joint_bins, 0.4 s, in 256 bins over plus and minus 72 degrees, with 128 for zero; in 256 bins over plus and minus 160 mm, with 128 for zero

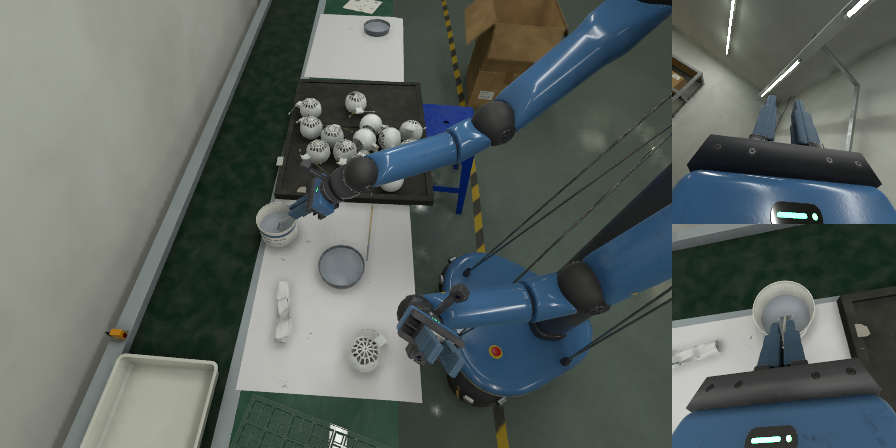R joints -23 40 47 -24 -46 -148, 770 11 107, 73 0 -69, 2 -100 3, 8. L joints 10 9 76 -144 -89 -50, 480 418 333, -1 59 80, 88 -38 29, 24. Torso joints 656. Camera 613 567 847, 5 -58 -82, -100 -8 -1

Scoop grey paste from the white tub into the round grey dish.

125 118 127 83 153 169 0 128 128 128 128 128 128 64 128
